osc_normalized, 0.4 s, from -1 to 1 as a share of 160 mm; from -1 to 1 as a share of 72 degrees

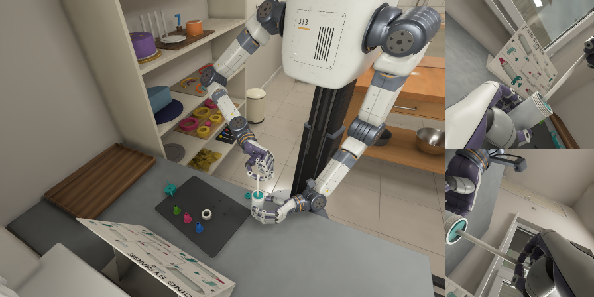R 468 84 248, 82 50 -27, -51 86 5, 0, tips 18 38 105, 19 54 108, 6 45 63, -10 44 56, -22 42 51. L 439 64 80, 47 -88 0, -88 -47 -3, 36, tips 15 -21 124, 21 -72 125, 4 -72 125, -12 -73 121, -28 -69 109. Camera 840 399 787, -47 -61 -64, -76 65 -6

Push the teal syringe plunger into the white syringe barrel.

[-0.046, -0.028, -0.161, 0.031, -0.048, 0.000, 1.00, 0.000, 0.000, 0.000, 0.000, 0.000, 0.000, 0.000, 0.000, 0.000, 0.000, 0.000, 0.000, 0.000, 0.000, 0.000, 0.001, 0.000, 0.000, 0.000, 0.000, 0.000, 0.55, 0.000, 0.000, 0.000, 0.000, 0.000, 0.000, 0.000, 0.000, 0.000, 0.000, 0.000, 0.000, 0.000, 0.000, 0.000]
